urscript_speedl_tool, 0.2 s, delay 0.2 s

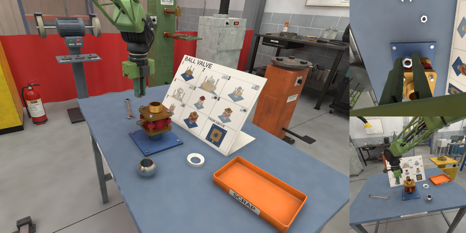R -120 317 731, 0 100 0, 71 0 71, 16. Base. Camera 466, 2 48 88, 100 -5 0

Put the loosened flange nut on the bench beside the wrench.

speedl(in_tool([0.042, -0.045, 0.066, 0.02, 0.03, 1.43]), a=5)
rq_move(224)
set_base([0.000, 0.000, 0.00])
